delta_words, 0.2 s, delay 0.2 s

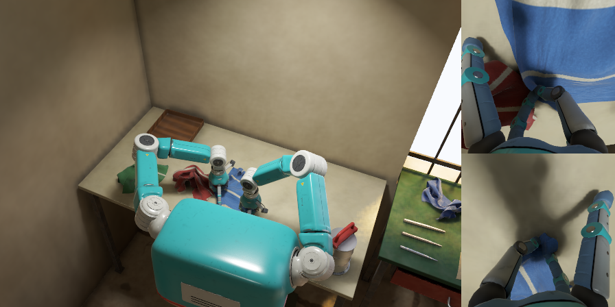R 82 1446 1091, 1 100 1, -99 1 14, 5, tips 0 -4 125, 92 0 112, 0 15 123, -95 0 110. L -50 1448 1214, 0 100 0, 100 0 5, 0, tips 0 1 122, 92 0 112, 0 -5 122, -91 0 112. Base. Camera 1460, 0 71 71, 100 0 0

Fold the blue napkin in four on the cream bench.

R left 1 down 3 near 1 tipaway 0 close 5t500523481i494500504m500469478r508500506 L left 1 down 3 tipaway 0t500482486i491500506m500528477r509500506 B500500500
